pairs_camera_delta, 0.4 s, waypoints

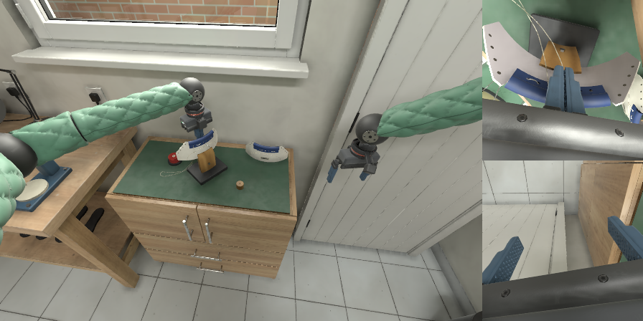R 371 61 731, 0 71 70, -100 6 -6, 110. L -168 -88 853, 0 71 71, 75 -47 47, 1. Base. Camera 724, 0 -71 -70

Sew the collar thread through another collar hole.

R: position x=+0 y=+0 z=+0 | L: position x=+0 y=-1 z=-2 rotation rx=+0.0 ry=+0.0 rz=+0.1 grip=+12 | base forward=+0 left=+0 turn_left=+0.0
